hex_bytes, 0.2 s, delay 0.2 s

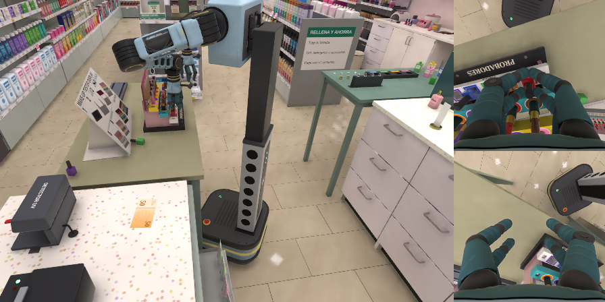R -216 575 1559, -1 100 0, 63 1 -78, 52, tips 18 -34 131, 19 34 131, -19 34 131, -19 -34 131. L -236 597 1210, 0 100 -1, -10 -1 -99, 0, tips 18 6 131, 19 -7 131, -19 -13 131, -19 13 131. Base. Camera 1610, 2 58 81, 100 -3 0

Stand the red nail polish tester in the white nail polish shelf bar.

8008008008008008008828008008008008008008008008008008008008007FF80A800800800FFF800800800800800800800800800800800800800800800
